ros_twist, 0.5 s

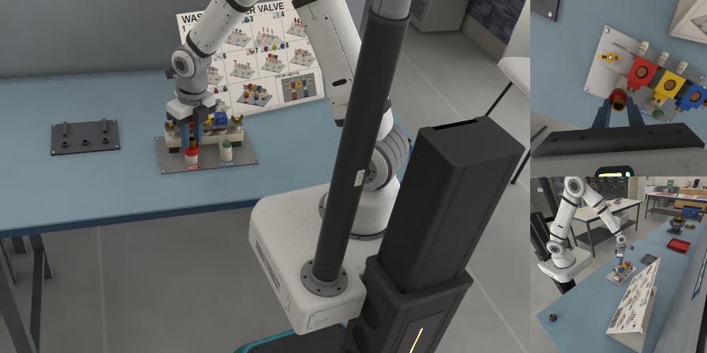R 429 257 74, 0 0 -100, 37 -93 0, 27. Base. Camera -607 564 893, 68 -34 -65, -38 -92 9

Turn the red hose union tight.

twist: {linear: {x: 0.000, y: 0.001, z: 0.001}, angular: {x: 0.00, y: 0.00, z: 0.39}}
gripper: {position: 0.042}
cmd_vel: {linear: {x: 0.000, y: 0.000}, angular: {z: 0.000}}
